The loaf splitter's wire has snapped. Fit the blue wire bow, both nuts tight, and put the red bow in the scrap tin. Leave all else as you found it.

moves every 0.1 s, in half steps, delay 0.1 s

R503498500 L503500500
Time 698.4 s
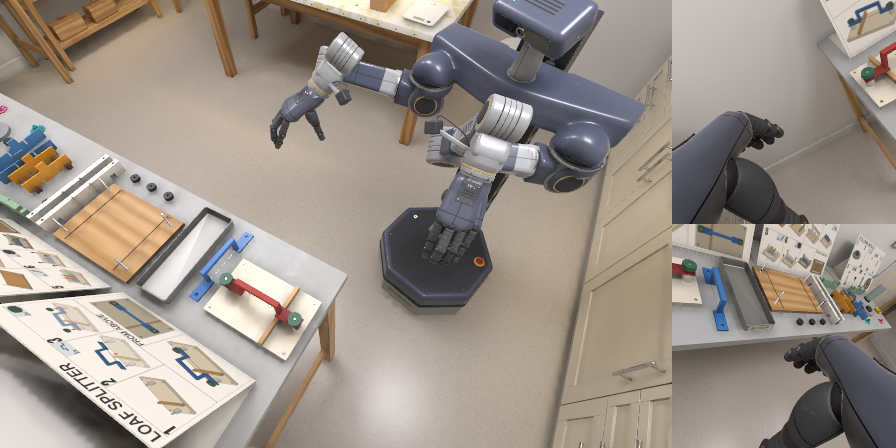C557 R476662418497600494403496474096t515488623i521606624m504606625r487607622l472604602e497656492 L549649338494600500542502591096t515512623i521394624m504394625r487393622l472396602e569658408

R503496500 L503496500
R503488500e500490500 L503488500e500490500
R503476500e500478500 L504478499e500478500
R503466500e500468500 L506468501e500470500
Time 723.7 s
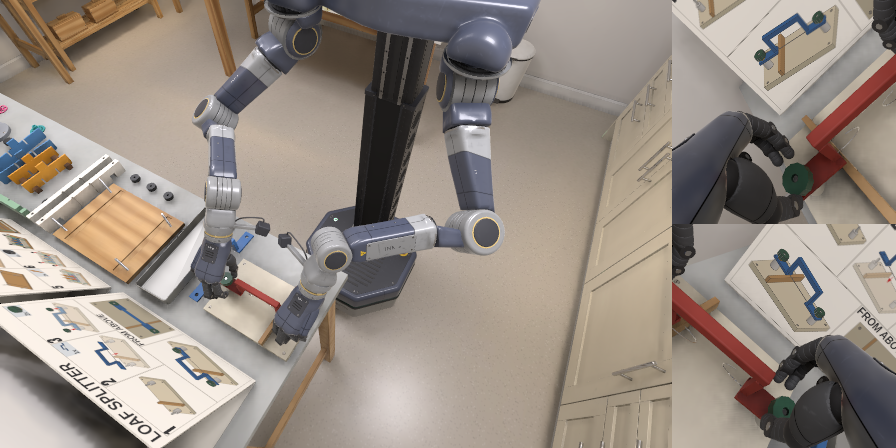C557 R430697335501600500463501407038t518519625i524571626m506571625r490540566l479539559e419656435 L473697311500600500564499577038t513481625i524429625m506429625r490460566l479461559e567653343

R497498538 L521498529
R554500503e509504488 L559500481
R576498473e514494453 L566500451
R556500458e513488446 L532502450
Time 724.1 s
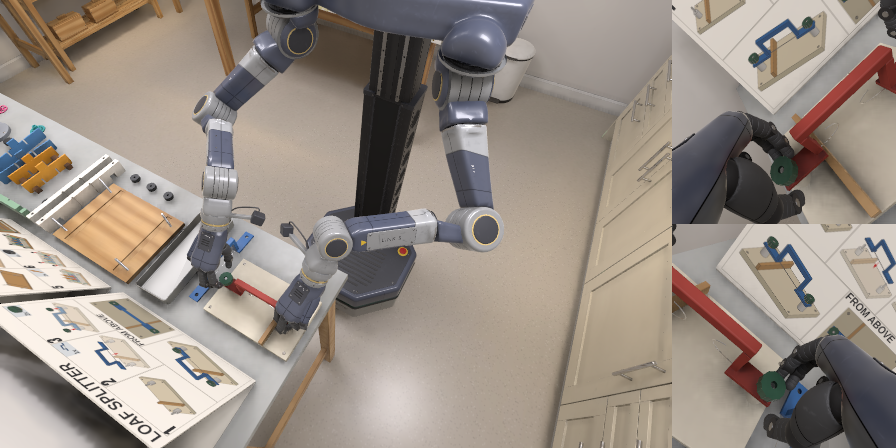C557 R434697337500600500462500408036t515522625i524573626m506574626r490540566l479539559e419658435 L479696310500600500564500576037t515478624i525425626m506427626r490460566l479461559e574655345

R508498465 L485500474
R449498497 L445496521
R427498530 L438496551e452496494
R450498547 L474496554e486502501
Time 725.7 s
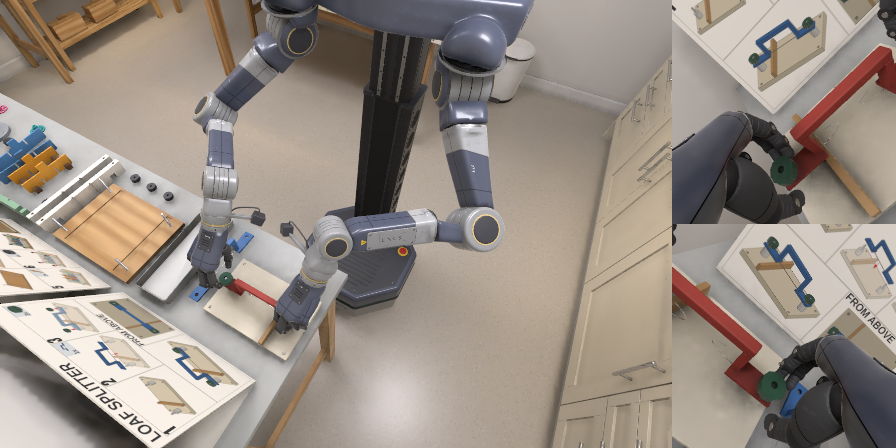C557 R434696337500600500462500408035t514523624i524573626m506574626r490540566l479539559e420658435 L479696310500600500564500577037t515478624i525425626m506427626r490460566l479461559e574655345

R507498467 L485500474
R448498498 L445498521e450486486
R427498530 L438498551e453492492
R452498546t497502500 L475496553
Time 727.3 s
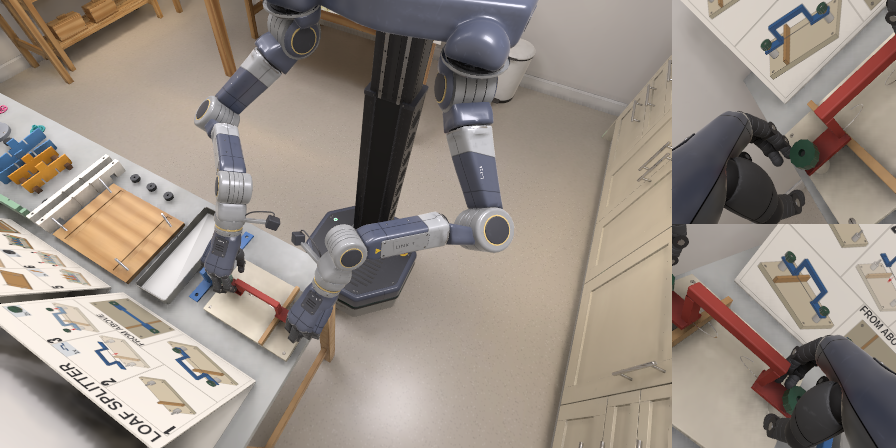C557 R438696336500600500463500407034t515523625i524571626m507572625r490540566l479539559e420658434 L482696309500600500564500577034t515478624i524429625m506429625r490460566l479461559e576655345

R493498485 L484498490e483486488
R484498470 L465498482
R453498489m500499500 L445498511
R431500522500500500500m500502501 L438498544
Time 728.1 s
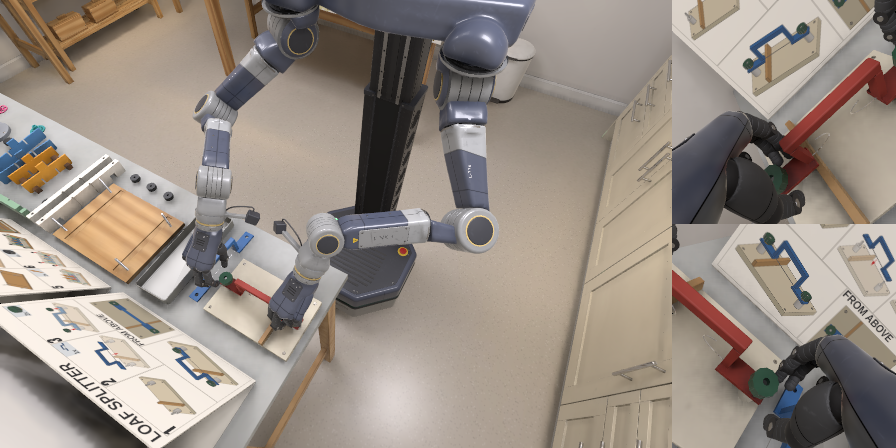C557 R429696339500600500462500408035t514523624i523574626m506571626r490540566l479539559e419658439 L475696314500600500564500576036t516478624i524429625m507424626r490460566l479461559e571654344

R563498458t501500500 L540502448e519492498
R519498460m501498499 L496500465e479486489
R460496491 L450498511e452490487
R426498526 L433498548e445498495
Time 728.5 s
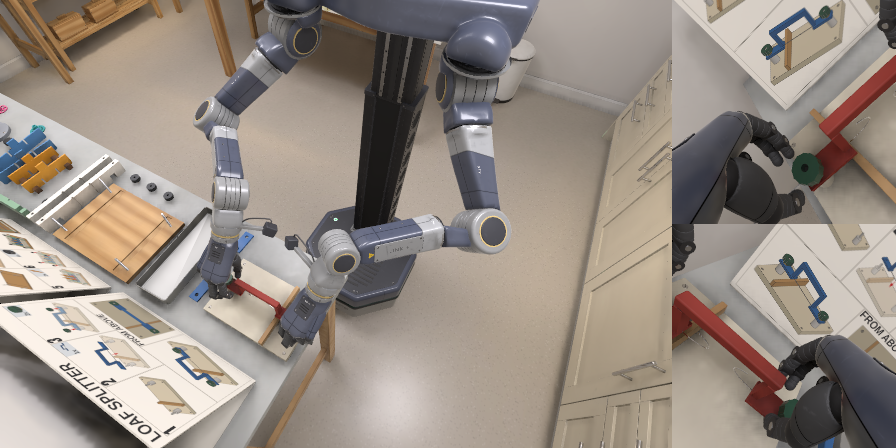C557 R434696332500600501463501407034t516522625i524571626m506571625r490540566l479539559e420656432 L476696307500600500564499577035t513479624i524429625m506429625r490460566l479461559e570653343

R445498546 L465496556t502499500e477506503
R488500543t498505499 L511498537t505495500
R547500511 L554500491t501499500
R575498479 L567500459
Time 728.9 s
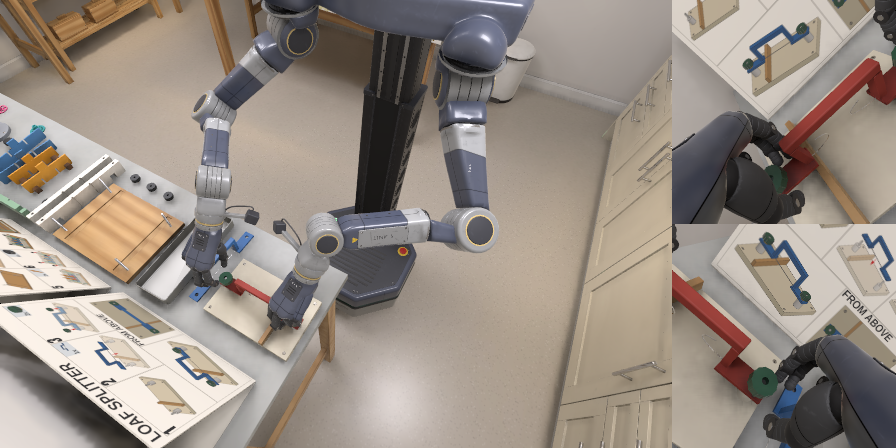C557 R430696339500600499462500408035t515523624i524575626m506571625r490540566l479539559e419658439 L475696314500600500564500576036t515478625i524429625m507425626r490460566l479461559e571655344

R544500475 L529502469
R493500491 L478500502
R473498501 L467496513i500502500e471490490
L485498510
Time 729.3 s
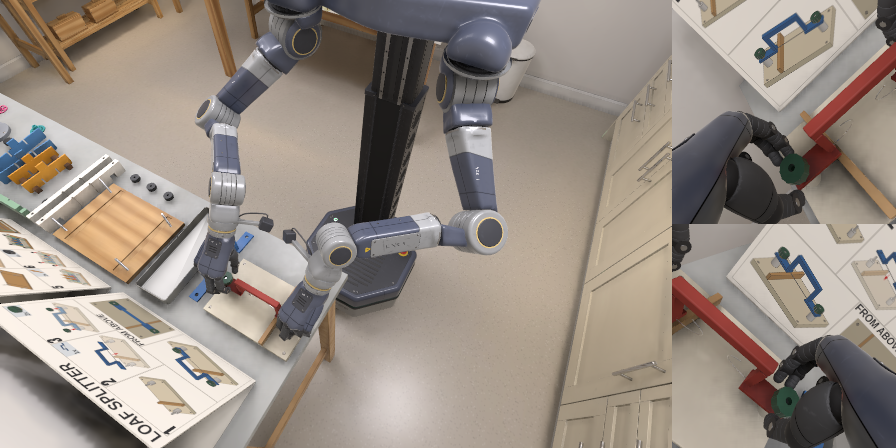C557 R433696335500600500462500407033t515523624i524571626m506571625r490540566l479539559e420658435 L476696311500600500564500577034t515478625i524429625m506429625r490460566l479461559e571654344

hold
L503498500
Rt500503500i500495500m500496500 Lt500495500i500504500m500504500
Rt500504500m500495500 Li500505500m500505500
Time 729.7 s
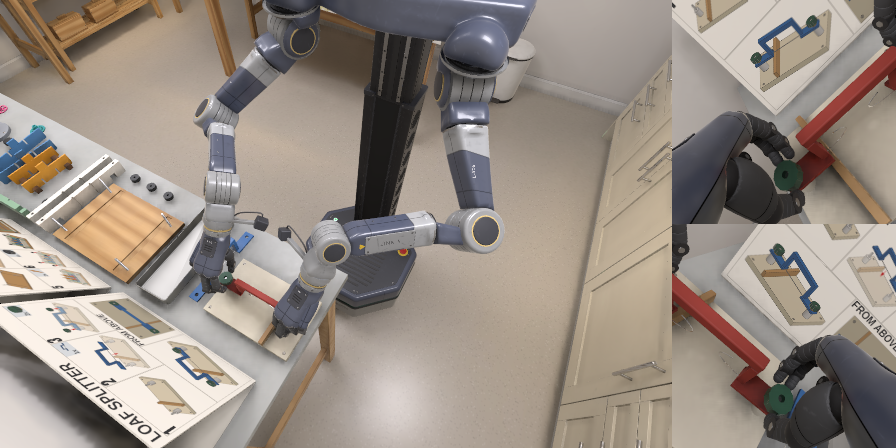C557 R433696336500600500462500407032t515523624i524570626m506570625r490540566l479539559e420658435 L476696311500600500564500577032t515477625i524430625m506430625r490460566l479461559e570654343

Ri500494500m500495500 Lt500495500i500505500m500505500
Rt500499500i500499500m499500500 Lt500496499m500502499
Rt501508498i499496498m500497498r500500499 Lt501485495i499506498m500506497r500500498l500500498
Rt501518495i499492497m500493497r500500497l501501498 Lt502475491i498511496m500511495r500500497
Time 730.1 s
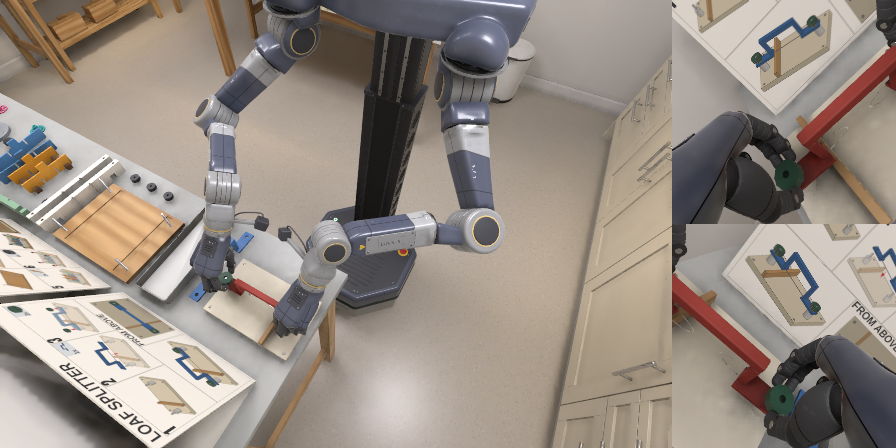C557 R433696336500600500463500407027t515525624i524566625m506567625r490540566l479539559e420658435 L475696311500600500564500577025t515473624i524434625m506433625r490460565l479461559e570654343

R501498502t502521494i499491497m500491497 Lt503472490i498512496m500512495r500500497l501500497
R501496502t501518495m500493498r500500497l501500497 L501496502i498512496m499513495r500500497
R501492502t502518495i498490497m500492497r500500497l500500498 L501494502t502474491r500500497l501499498
R501490502r500500497l500500498 L500492500r500500497l500500498
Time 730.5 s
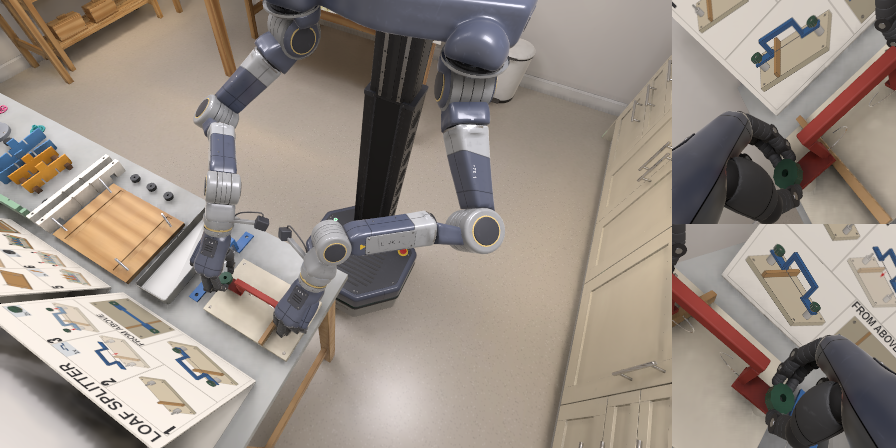C557 R433696336500600500462500407024t515527624i524565625m506566624r490540562l479539556e420658435 L476696311500600500564500577022t516471624i524435625m506434625r490460562l479460556e570653343

R501492502500494500500t502519495m499491497r500500497l500500498 L501492502500494500500r500500497l500500498
R501496502500460500500e482482512 L501494502500462500500
R501498502500426500500t502520494i499489497r500501497l500501498 L501498502500426500500r500499497l500499498
R500498503500416500500t503522493i499488497m500491497l500501498 L498500501499404498500e417502505
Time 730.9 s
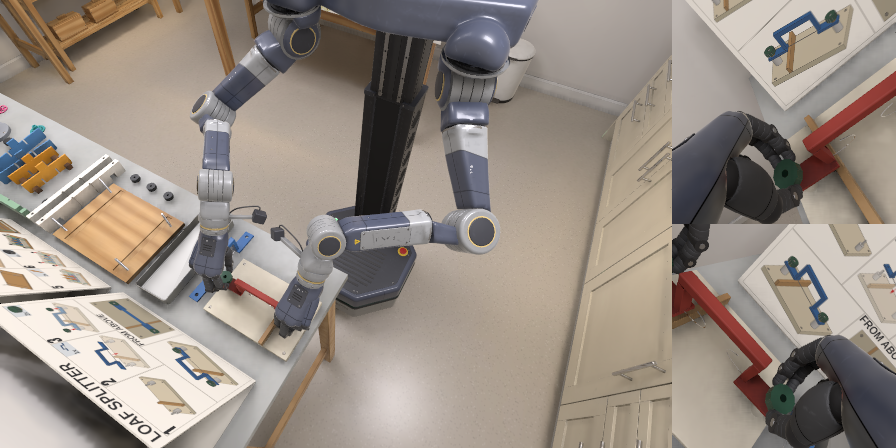C557 R433695336500600501491501400023t515527624i524565625m506566624r490540559l479540554e416654437 L476695311500600501539499592022t516472624i524435625m505434625r490460559l479460553e564654344

R500498503499420498500t503525492i498487497m500489496l500501498 L498498501499400498500
R500498500499450498500t503526491i498487496r499501499 L501496502499434498500r500499499l500499499
R502496499499482498500l500501499 L502498503499476498500
Rr500501499
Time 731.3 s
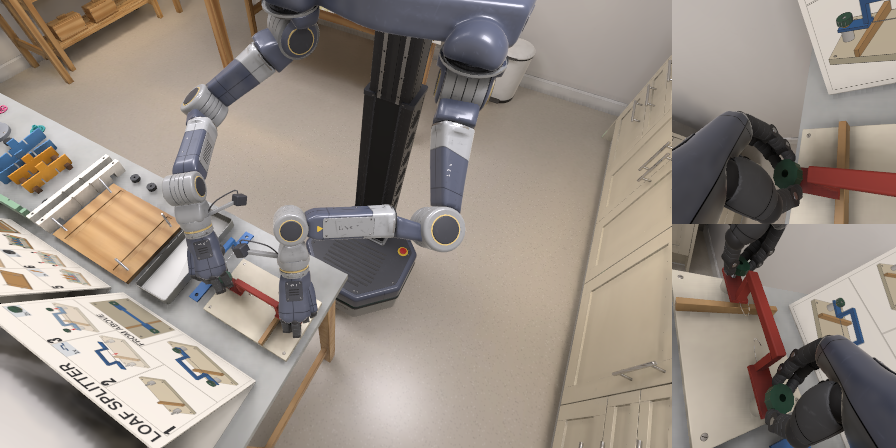C557 R432695336500600500529500404023t515527624i524565625m506565624r490541557l478541552e414651436 L475695311500600500491500600022t516472624i523435625m505434625r490458557l478459552e551654345

L504500502500500500500r499499499
L503498500
R503490500r499501499 L501488502
R502478503 L501478502
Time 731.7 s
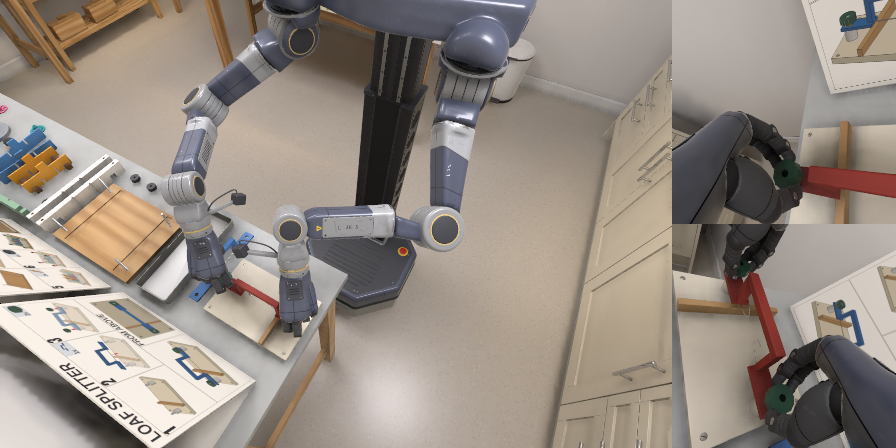C557 R432694336500600500529500404023t515527624i524565625m506565625r490542556l478542551e414651436 L475694311500600500491500600022t516471624i523435625m505434625r490458556l478458551e551654345

R502472503 L501472502
R503472500 L503472500e497484490
R503482500 L503482500
hold
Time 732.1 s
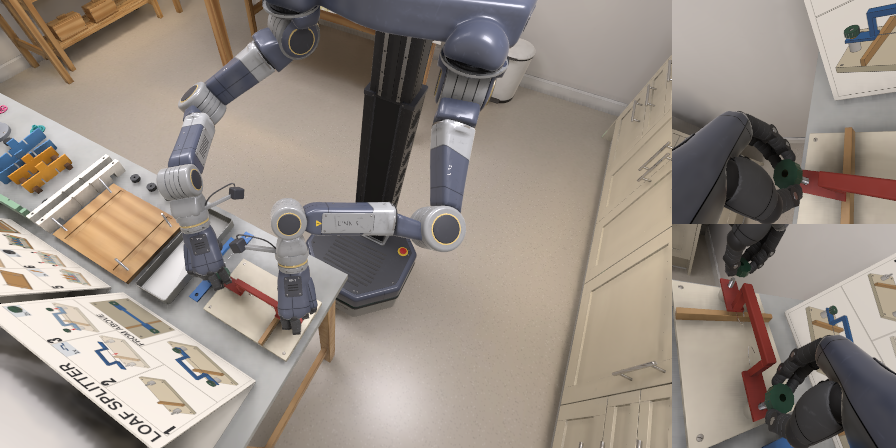C557 R433689336500600500529500404023t515528624i524565625m506565625r489543556l478542551e413649436 L475689311500600500491500600022t516471624i523435625m505434625r490458556l478458551e551651343

R501498502 L501498502
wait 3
L504498502t501474490l500500499
hold
L504500502
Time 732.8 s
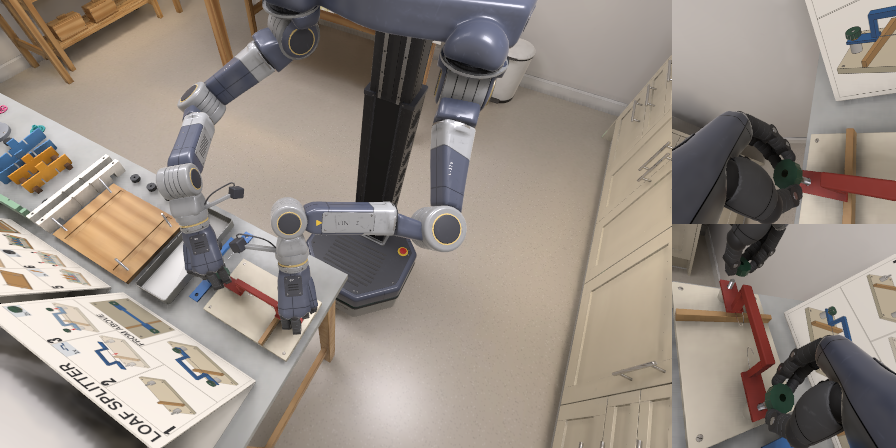C557 R433689336500600500529500404023t515528624i524565625m506565625r489543556l478542551e413649436 L476689311501600500491500600022t515471624i523435625m505434625r490457556l478458551e551651343

hold
hold
R507498512 L508496507502502506500
R514498524500498500500 L513492513504504512500
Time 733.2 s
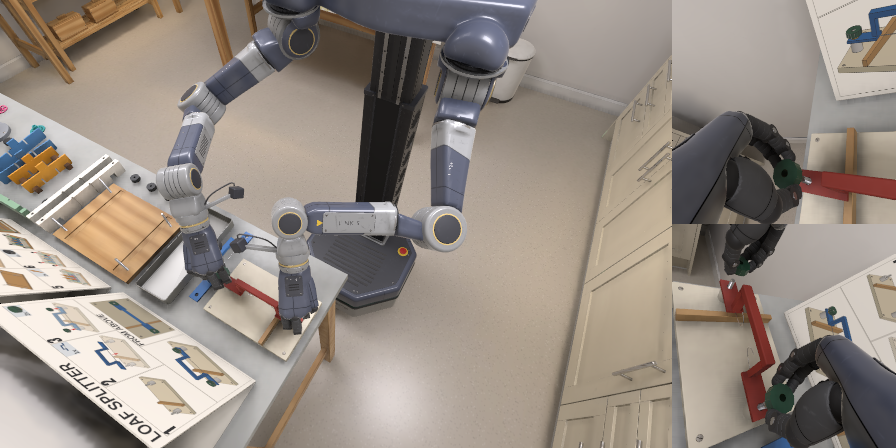C557 R433689336500600500529500404023t515528624i524565625m506565625r489543556l478542551e413649437 L476689311499600501492499600022t515471624i523435625m505434625r490457556l478458551e552652344

R525498541500496500500e497508528 L521490519505508519500
R533500555500496500500e497512541 L526488523508510527500
R536508561 L531486526511512530500
R537516563501496502500 L532484528509512531500
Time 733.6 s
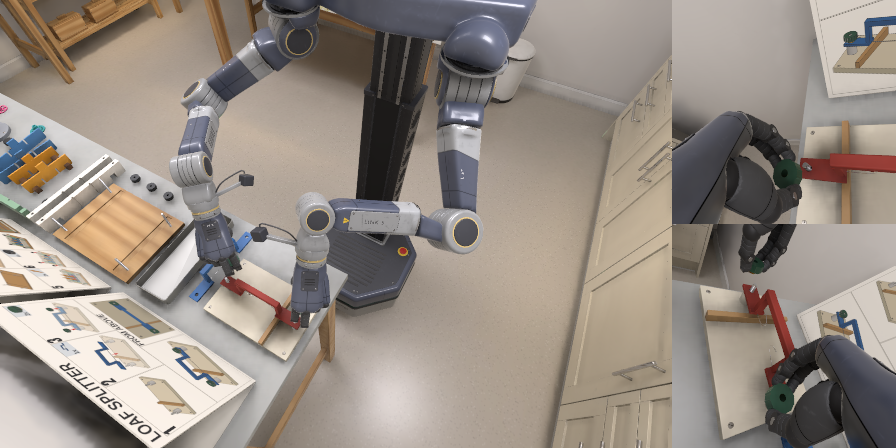C557 R439690347500600500531500405023t515528624i524565625m506565625r489543556l478542551e413653446 L481686316481598508500492600022t515471624i523435625m505434625r490457556l478458551e565659347

R537524563 L531486529509514531500
R534532562502498499500 L530486528510514533500
R532540556502498499500e520530551 L530486528510512533500e559536553
R526546546500498500500e519526544 L530488528511512530500
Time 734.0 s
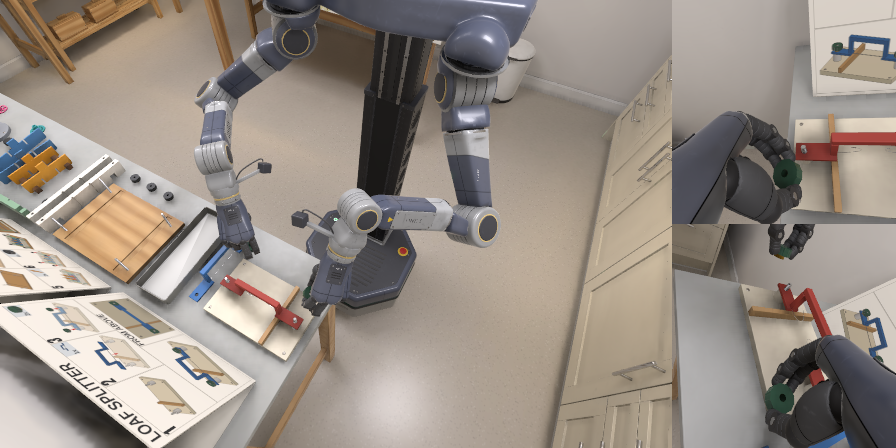C557 R447697360500600500533500406023t515528624i524565625m506565625r489543556l478542551e417660458 L486683323459589518512486598022t515471624i523435625m505434625r490457556l478458551e580668358

R517546528500498500500 L530488528511514530500
R507544512 L530488528510514533500
R501534502 L527488527509512531500
R501522502t502520494i498489497m500492497 L525490526508510527500
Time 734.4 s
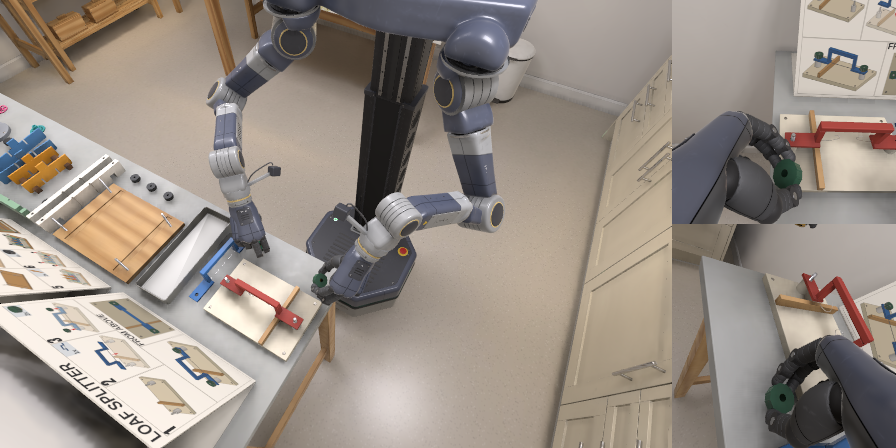C557 R449706364500600500534500406023t515528624i524565625m506565625r489543556l478542551e421665462 L492680329441576529526483595022t515471624i523435625m505434625r490457556l478458551e588676374

R501514502t501507498i499496499m500497499 L519492521506508521500
R500514503t500499500i500501500m500501500 L513494513507506515500
Rt500498500i500502500m500502500 L508496507503504508500
R500502500t500497500i500503500m500503500
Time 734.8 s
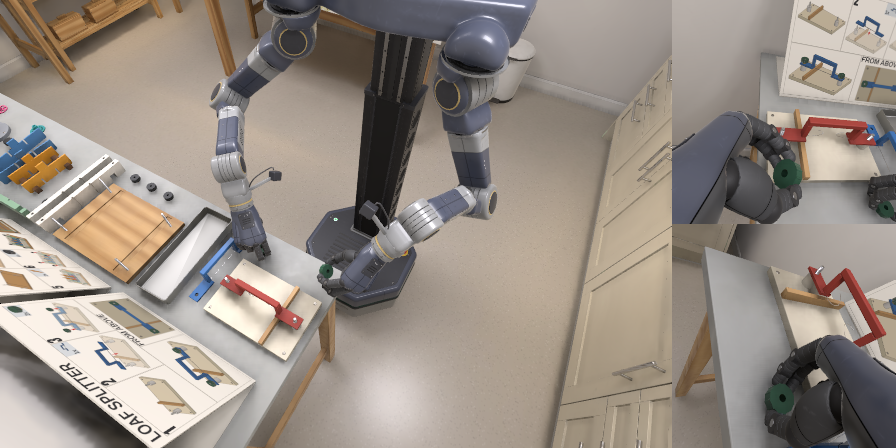C557 R449709364500600500534500406027t515525624i524567625m506567625r489543556l478542551e422666463 L495678332434567535532483593022t515471624i523435625m505434625r490457556l478458551e589680383

Rt500497500i500504500m500504500
Rt500494500i500506500m500506500r500500503l501498502
Ri500505500r500499504l501497503
R501496502t500497500r500498507l500498505
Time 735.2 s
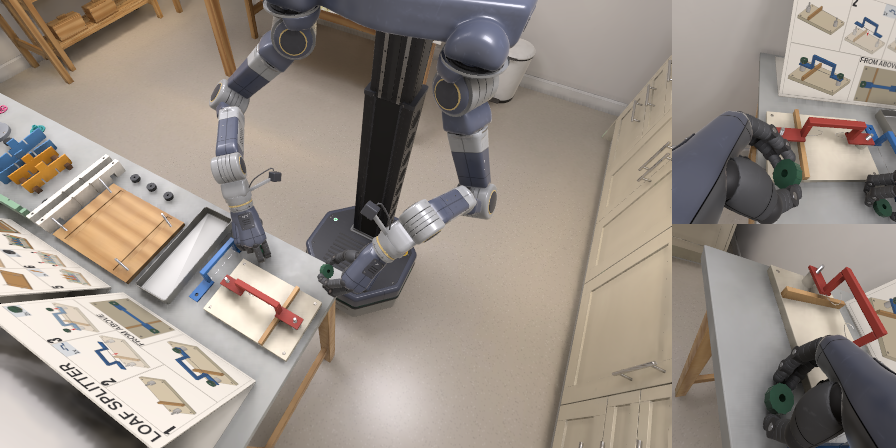C557 R449709364500600500534500406038t515520624i524573625m506573625r490542558l479540553e422666463 L495678332435567535532483593022t515471624i523435625m505434625r490457556l478458551e589680383

R500484500499504496500r500500504
R499468498498510491500r500500504l501500503
R497448500499516486500l501500502
R496430498499522480500r500500502
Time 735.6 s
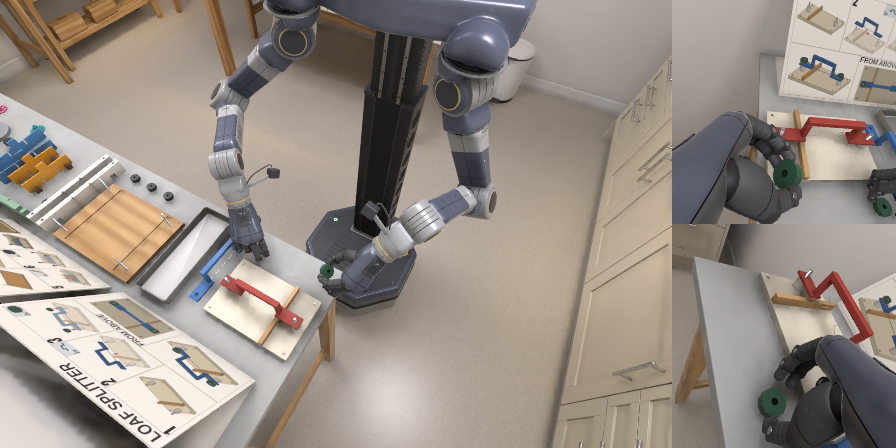C557 R449702363507600499527497404040t515519624i524574625m506574625r490541564l479539558e422665463 L495678332435567535532483593022t515471624i523435625m505434625r490457556l478458551e589680383

R493422495498526478500l500500502e489488496
R494422492497526477500t500504500i499496500m500497500r500499502
R496432485499526476500t500505500m500496500
R499446476499528476500t500501500i500499500m501500500
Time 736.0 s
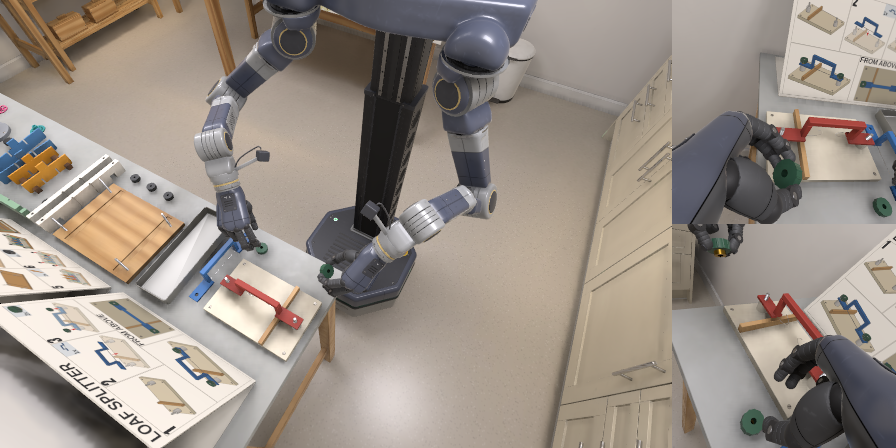C557 R448686361524597495507493400034t515522624i523571625m506571625r490541566l478539559e420664462 L495678332435567535532483593022t515471624i523435625m505434625r490457556l478458551e589680383

R500462464499528476500t500505499i500497499m500498499r500500499l501500499
R502476455499526476500t500501500i500499500m500499500r501500500l501500500
R503488446497526477500t500504500i500497500m500498500
R504496441497528477500t501510498i499494499m500495499r500500497l500501498
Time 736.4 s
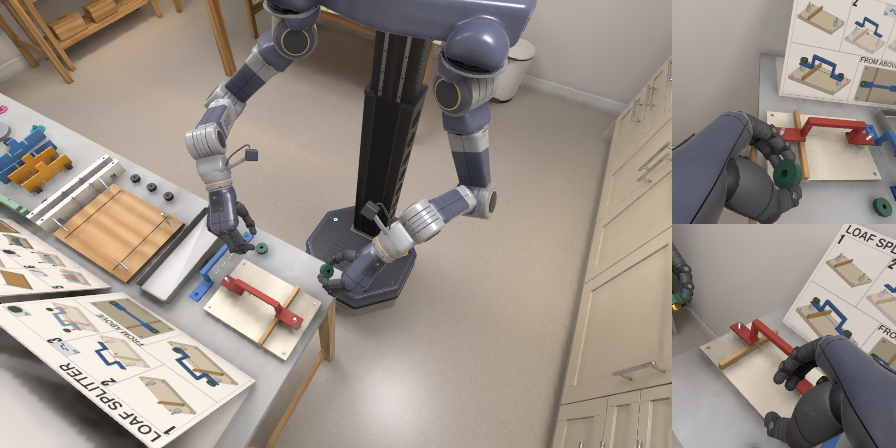C557 R448680350540591487484493402030t515525624i524569625m506570625r491540566l479539559e421665455 L495678332435567535532483593022t515471624i523435625m505434625r490457556l478458551e589680383

R504500438497528477500t500499500i500501500m500501500r499500500l500500501e507502461
R505502435497528477500m500501501l500500501
R504502438498526478500r500500502
R507504441498526478500t500498501
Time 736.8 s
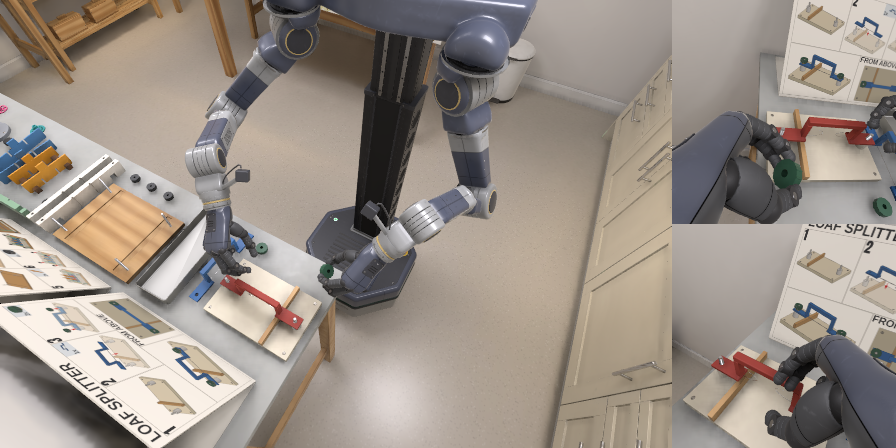C557 R450680335552582477463497407030t515525624i524570625m506570625r490540566l479539560e423665446 L495678332435567535532483593022t515471624i523435625m505434625r490457556l478458551e589680383

R507508448496524482500
R508514458496518485500t500503500i500496500m500496500
R509522473498510491500t500505500m500495500 Lt501475491r500499500
R513530484499506496500t500505500i500495500m500495500
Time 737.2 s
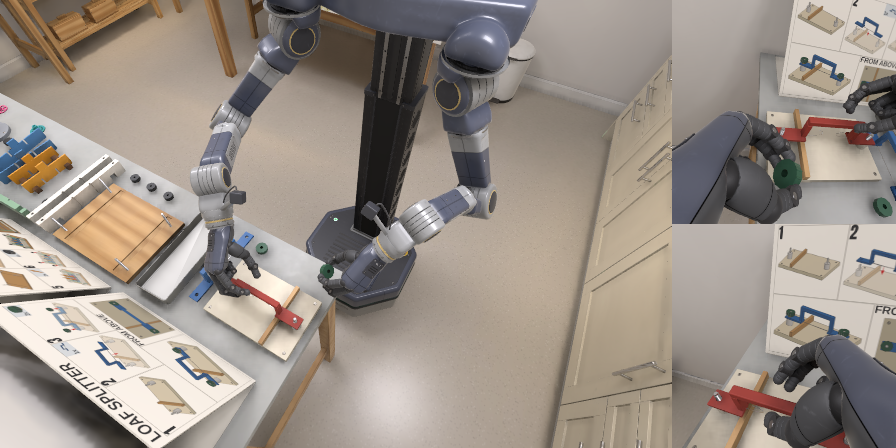C557 R451683325557576468451500413026t515526624i524567625m506567625r490540566l479539560e427667440 L495678332435567535532483593022t515471624i523435625m505434625r490457556l478458551e589680383

R514530492t500504500i500495500m500495500
R510526497t500504500i500495500m500495500
R507516499t500504500i500495500m500495500
Rt500504500i500495500m500495500
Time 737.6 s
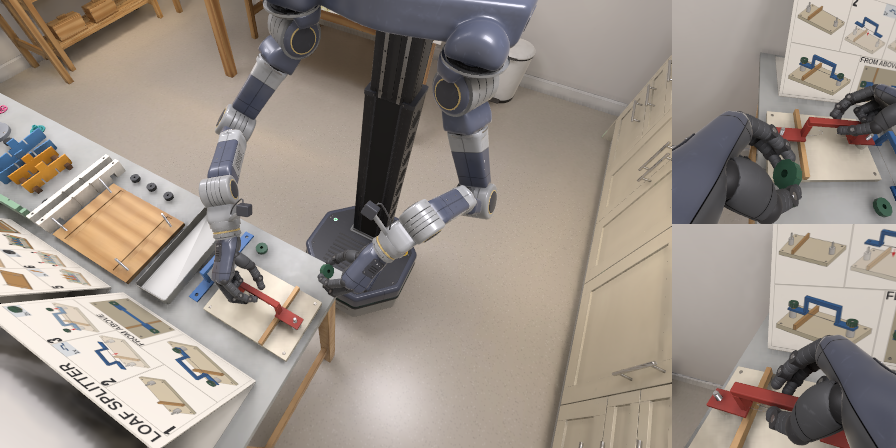C557 R453688324557575467450500413014t515532624i524561625m506561625r490540566l479539559e429669440 L495678332435567535532483593022t515471624i523435625m505434625r490457556l478458551e589680383

Rt500504500i500495500m500495500
Rt499500500i500499500m500499500
Rt500506498i499497499m500496498r500500499l500500499
Rt501514495i499494497m499493496r500500497l500500498
Rt502519493i498491496m499491495l501500497
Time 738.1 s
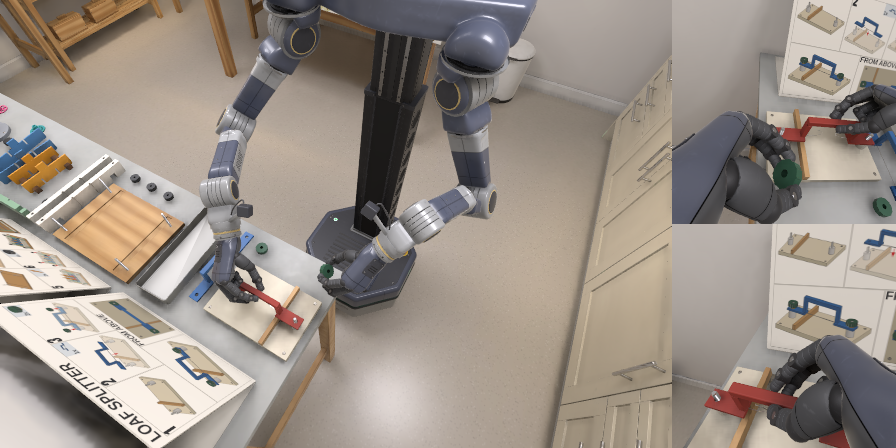C557 R453689323557575467450500413010t515533624i523558625m506558625r490540565l478539558e429669440 L495678332435567535532483593022t515471624i523435625m505434625r490457556l478458551e589680383

R502490503i499492497r500500497l501501497
R501480502m500491496r500500497e488488494
R501464502r500500497l501500498
R501456502r500500497l500500498
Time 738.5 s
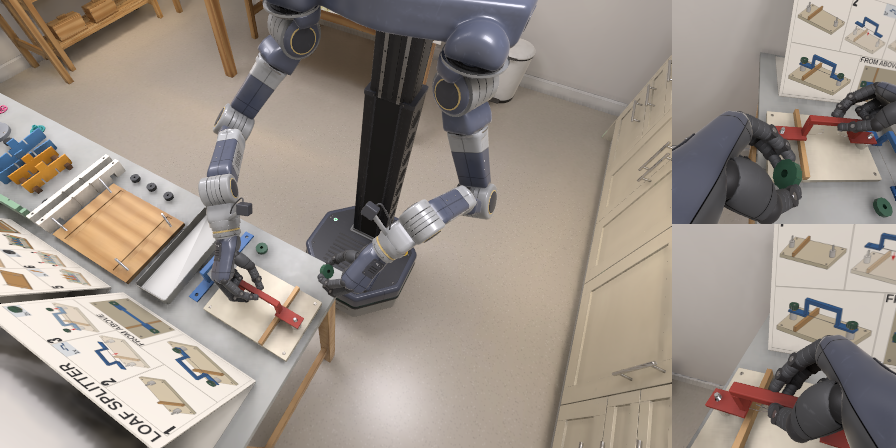C557 R453685324557575467450500413009t515534624i524558625m507558625r490540561l479540555e427667439 L495678332435567535532483593022t515471624i523435625m505434625r490457556l478458551e589680383

R501462502
R501472502i498491497r500501497l500500498
R500484503
Rl500501498
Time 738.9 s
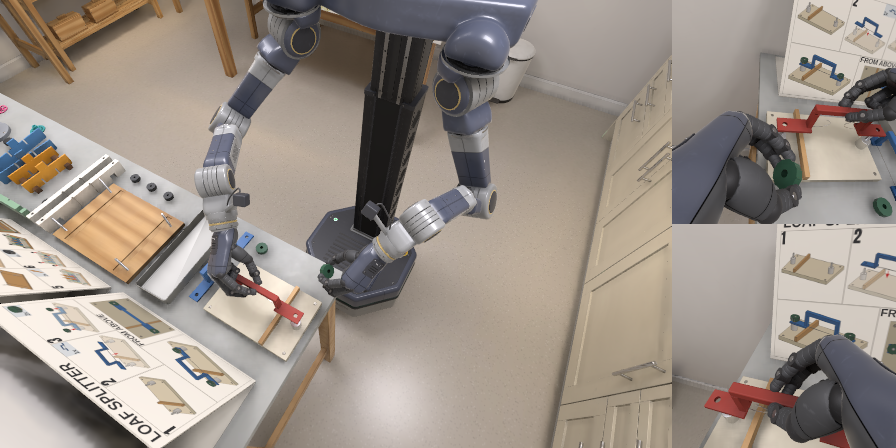C557 R454679323557575467450500413009t516534624i524558625m507558625r490541558l479540553e426666438 L495678332435567535532483593022t515471624i523435625m505434625r490457556l478458551e589680383

Rr499501498
hold
R500498503
R493498508500506500500
R486498514500514500500
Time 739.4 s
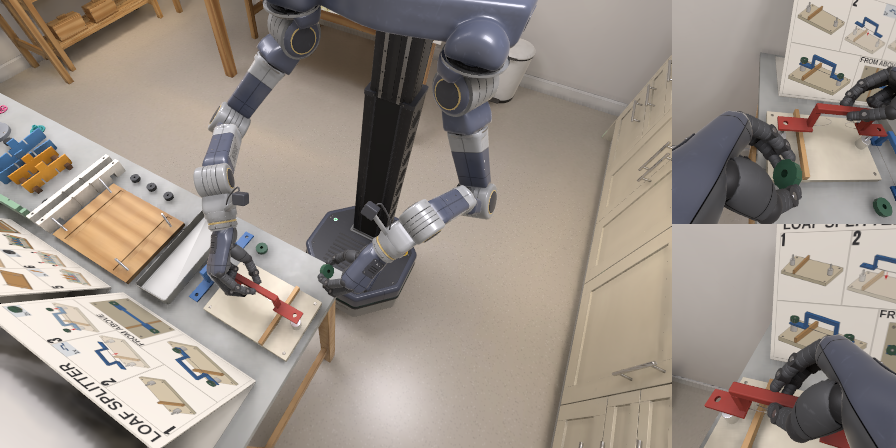C557 R453679324557575466448500414009t516534624i524558625m507558625r490542556l478541551e426666438 L495678332435567535532483593022t515471624i523435625m505434625r490457556l478458551e589680383

R479498522500520500500
R473498527500526500500
R465498530498530501500
R465498533498534501500e520522528
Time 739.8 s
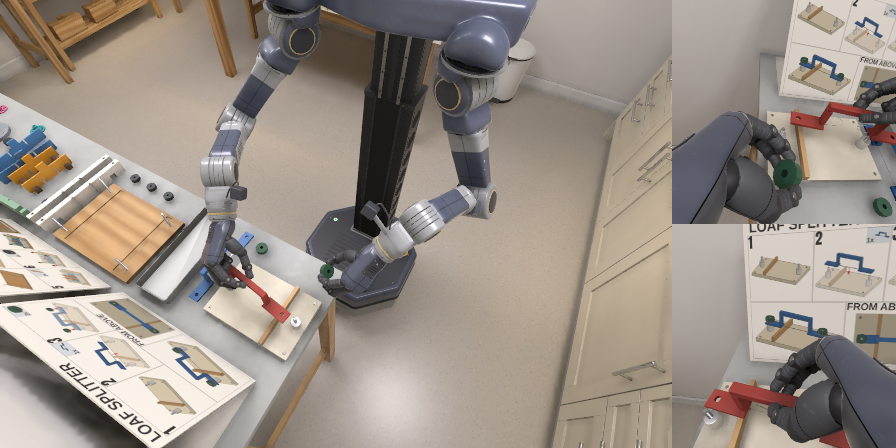C557 R446679329549575456433500426009t516534624i524558625m507558625r490542556l478541551e430671444 L495678332435567535532483593022t515471624i523435625m505434625r490457556l478458551e589680383

R465498533500534500500
R464498531500534500500
R462498533501534502500
R463498534501534502500
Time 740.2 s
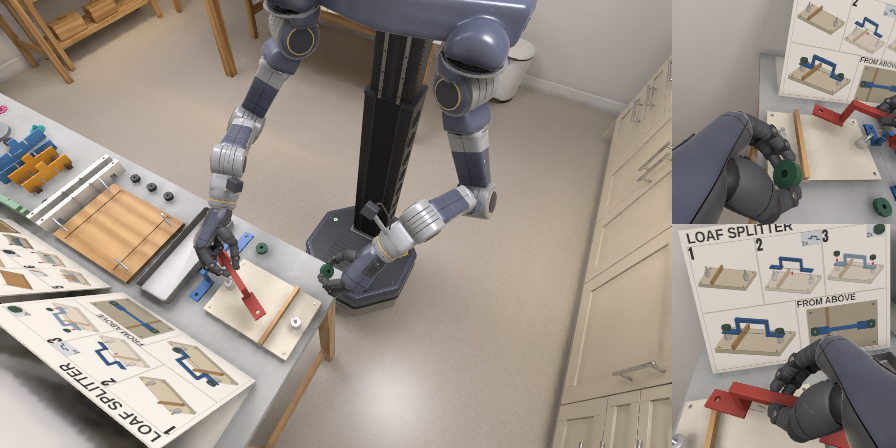C557 R437679335535575445416500446009t516534624i524558625m507558625r490542556l478541551e436676449 L495678332435567535532483593022t515471624i523435625m505434625r490457556l478458551e589680383

R465498533500534500500
R464496531500536500500
R464496531500536500500
R464498531498534501500e511506504
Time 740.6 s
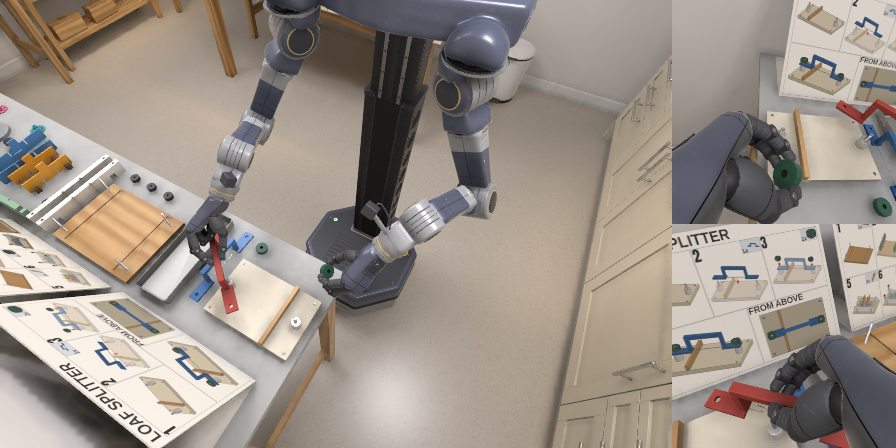C557 R428678342519575437404500471009t516534624i524558625m507558625r490542556l478541551e442679451 L495678332435567535532483593022t515471624i523435625m505434625r490457556l478458551e589680383

R465498530500534503500e508504504
R464498531501534502500e508502497
R465498530500534500500
R465498530500534500500
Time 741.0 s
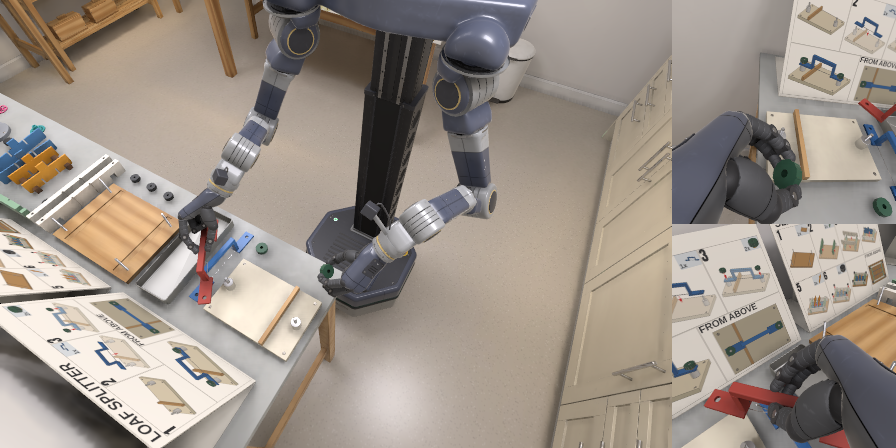C557 R419678349501575434400499497009t515534624i524558625m507558625r490542556l478541551e444680451 L495678332435567535532483593022t515471624i523435625m505434625r490457556l478458551e589680383

R465500530500534500500
R462502530500534500500
R461506531500534500500
R462512530501534502500
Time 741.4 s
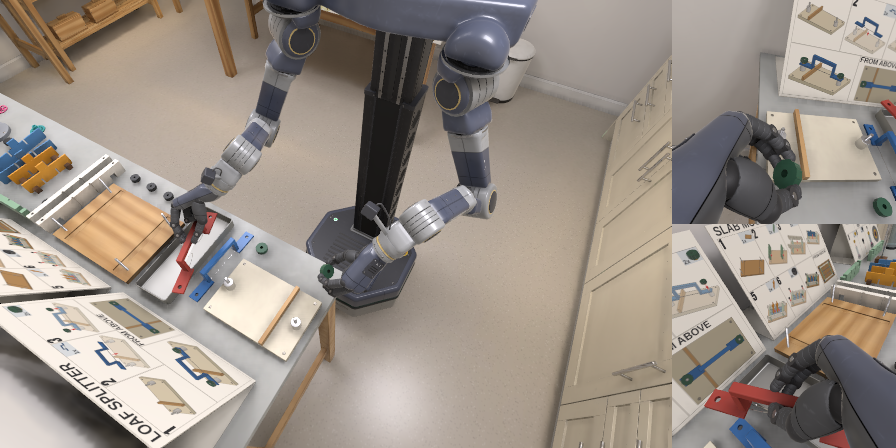C557 R410679355484575436403499523009t516534624i524558625m507558625r490542556l478541551e445681450 L495678332435567535532483593022t515471624i523435625m505434625r490457556l478458551e589680383

R462524530501534502500e499500496
R464530529498532501500e501500502
R473530524500524500500
R481524518500514500500
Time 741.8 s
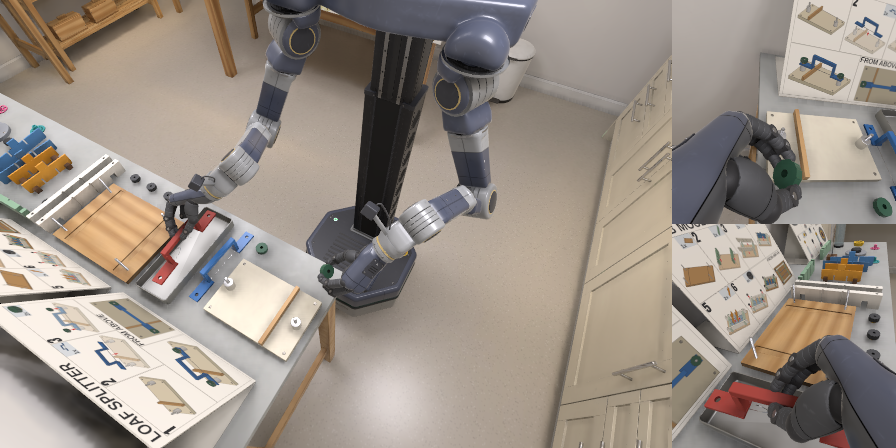C557 R402685361470575441411499545009t516534624i524558625m507558625r490542556l478541551e446681450 L495678332435567535532483593022t515471624i523435625m505434625r490457556l478458551e589680383

R490512510500508500500
hold
hold
hold
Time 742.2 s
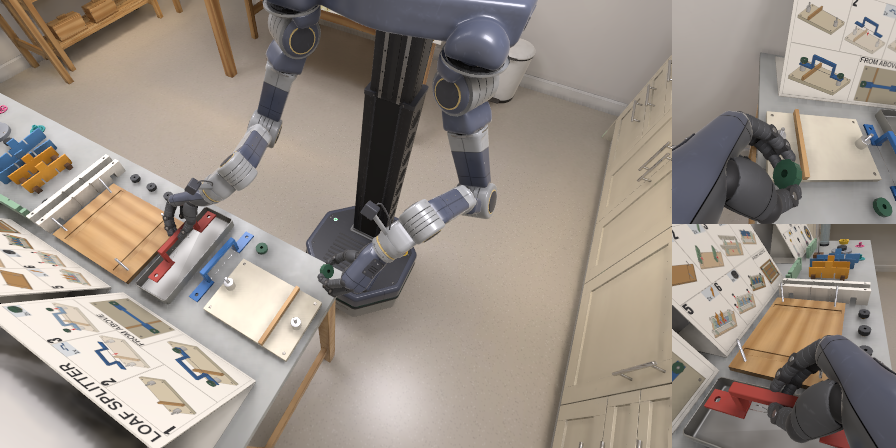C557 R400687362468575443412499548009t516534624i524558625m507558625r490542556l478541551e446681450 L495678332435567535532483593022t515471624i523435625m505434625r490457556l478458551e589680383

R497514500500496500500
R493528501501494502500
R494536502501494502500
R498538501t502513496i499493498m499493497r500501500l500501500
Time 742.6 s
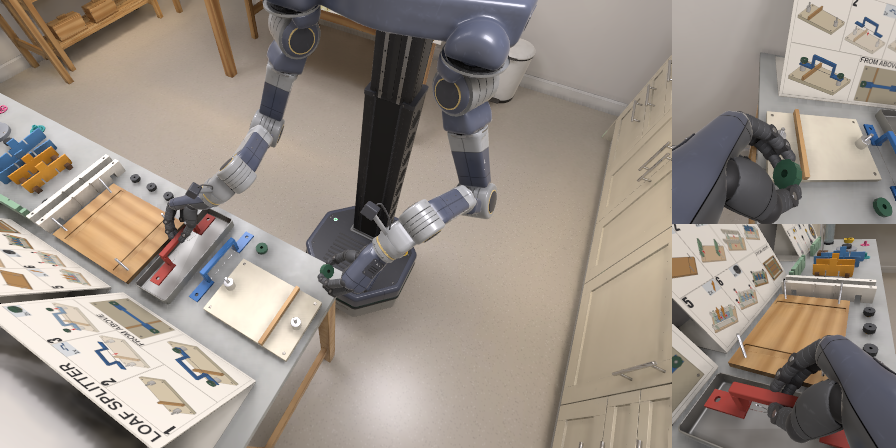C557 R399692362469575442411498545009t516534624i524558625m507558625r490542556l478541551e449682452 L495678332435567535532483593022t515471624i523435625m505434625r490457556l478458551e589680383

R501532502t500504499i500498499m500498499
R501522502t500499500i500501500m500501500r500499500l500499500
R501510502t500498500i500502500m500502500r500499500l500499500
Rt500497500i500503500m500503500
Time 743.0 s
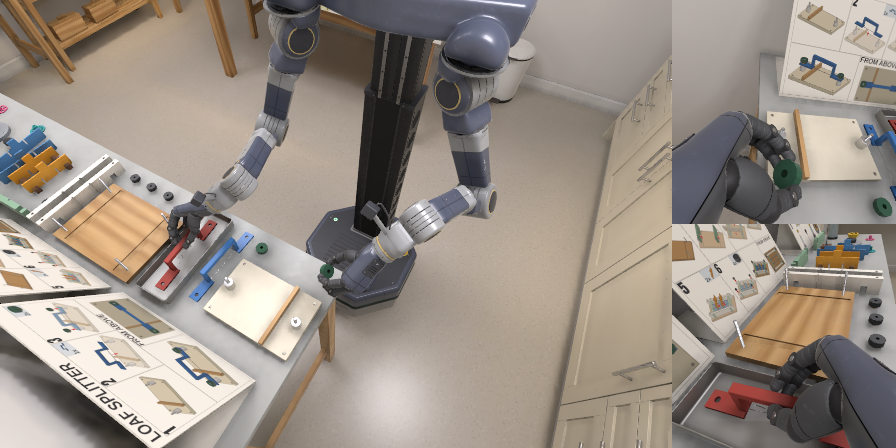C557 R399698362469575442411498545013t515532624i524560625m507560625r490541556l478541551e451683454 L495678332435567535532483593022t515471624i523435625m505434625r490457556l478458551e589680383

Rt500496500i500504500m500504500
Rt500493500i500509500m500509500r500499504l500500503
Rt500494500r500499503l501499503
R500496503r500499507l501499506
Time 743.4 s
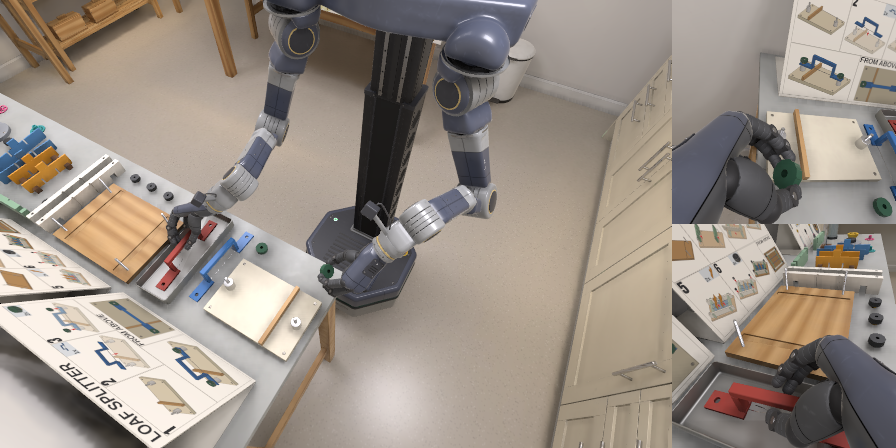C557 R399698362469575442410498545027t515526624i524568625m507568625r490540559l478540554e451683453 L495678332435567535532483593022t515471624i523435625m505434625r490457556l478458551e589680383

R502482506
R506466508l501499504
R515450509r500500502l500500502e480494491
R527444505500502500500r500500502l500500501
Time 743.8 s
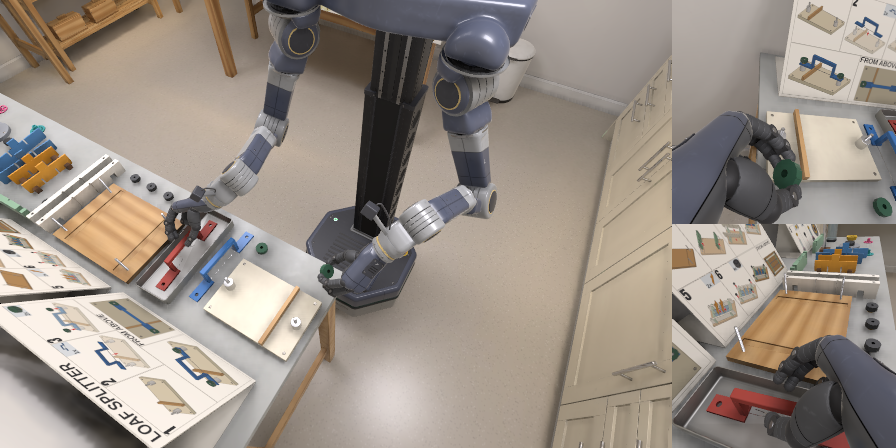C557 R401691363469575442410498545030t515524624i524569625m507570625r490540564l479539559e449683453 L495678332435567535532483593022t515471624i523435625m505434625r490457556l478458551e589680383

R551466493500506497500
R575494482503508495500
R587508477505508496500
R585510476505508496500
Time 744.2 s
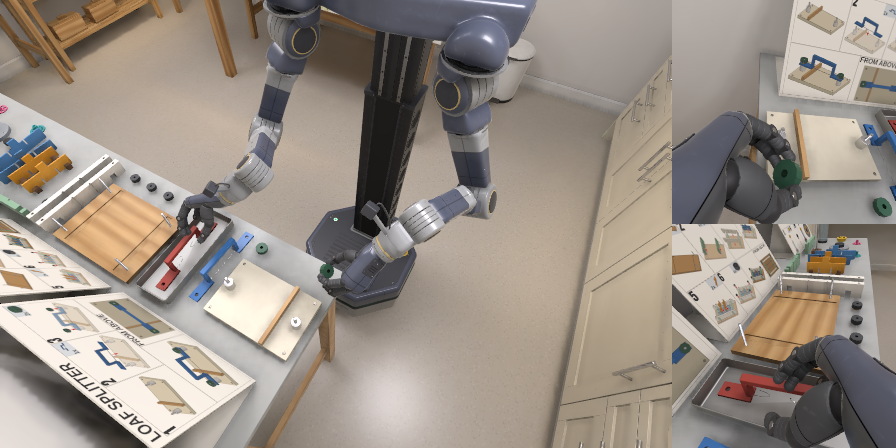C557 R415688359468577445413499549030t515524624i524569625m507570625r490540566l478539559e448681445 L495678332435567535532483593022t515471624i523435625m505434625r490457556l478458551e589680383

R566508481502506496500e498488458
R544506488500504497500e498490471
R522504495
R506500501
